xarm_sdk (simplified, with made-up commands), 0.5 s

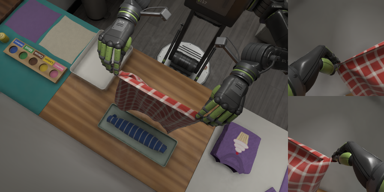R 705 -139 1306, 67 18 -72, 73 0 68, 0, tips 15 50 123, 23 55 127, 4 52 127, -12 47 122, -28 49 110. L 705 142 1306, 67 -18 -72, -73 0 -68, 0, tips 15 -37 123, 21 -48 125, 5 -46 125, -12 -47 121, -28 -49 109. Base. Camera 875 40 1820, -26 -12 -96, -50 86 3
right.set_servo_cartesian([705.3, -139.1, 1305.7, 136.7, -7.5, 96.8])
right.set_gripper_position(0)
right.move_thumb(14.7, 50.3, 123.4)
right.move_index(22.6, 55.1, 126.9)
right.move_middle(3.7, 51.6, 127.1)
right.move_ring(-12.4, 47.3, 121.8)
right.move_little(-27.9, 48.9, 109.6)
left.set_servo_cartesian([704.8, 141.6, 1306.1, -136.6, -7.6, -96.8])
left.set_gripper_position(0)
left.move_thumb(15.1, -36.5, 122.7)
left.move_index(21.3, -48.3, 125.0)
left.move_middle(4.7, -45.6, 124.6)
left.move_ring(-12.5, -46.8, 121.4)
left.move_little(-27.8, -49.2, 109.1)
base.move(0.0, 0.0, 0.0)

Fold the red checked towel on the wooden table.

right.set_servo_cartesian([661.2, -139.8, 1258.4, 142.7, -7.9, 95.8])
right.move_thumb(21.6, 90.5, 97.2)
right.move_index(18.6, 27.4, 113.0)
right.move_middle(5.5, 34.7, 117.7)
right.move_ring(-12.3, 47.9, 121.7)
right.move_little(-27.8, 48.9, 109.6)
left.set_servo_cartesian([661.8, 141.1, 1259.8, -142.7, -8.1, -96.1])
left.move_thumb(20.3, -73.5, 101.8)
left.move_index(18.0, -24.0, 111.2)
left.move_middle(5.1, -34.7, 118.3)
left.move_ring(-12.4, -47.2, 121.1)
left.move_little(-27.7, -49.2, 109.1)
base.move(0.1, 0.0, 0.0)
